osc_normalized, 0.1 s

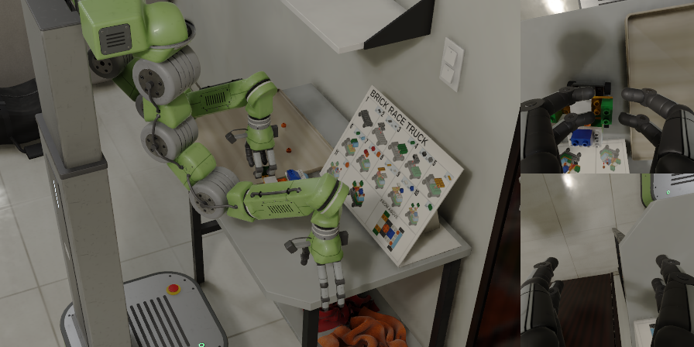R 311 -529 101, 0 0 -100, 14 99 0, 126, tips 18 -74 147, 18 74 147, -18 74 147, -18 -74 147. L 355 -87 96, 1 -3 -100, 16 99 -3, 31, tips 18 24 131, 18 -23 131, -18 -23 131, -18 23 131. Base. Camera -367 -1699 1439, 32 72 -61, 91 -41 0

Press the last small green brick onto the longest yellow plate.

[0.000, 0.000, 0.000, 0.000, 0.000, 0.000, -1.00, 0.000, 0.000, 0.000, 0.000, 0.000, 0.000, 0.000, 0.000, 0.000, 0.000, 0.000, 0.000, 0.003, 0.004, 0.041, 0.000, 0.000, 0.000, 0.51, 0.000, 0.000, 0.000, 0.000, 0.000, 0.000, 0.000, 0.000, 0.000, 0.000, 0.000, 0.000, 0.000, 0.000, 0.000]
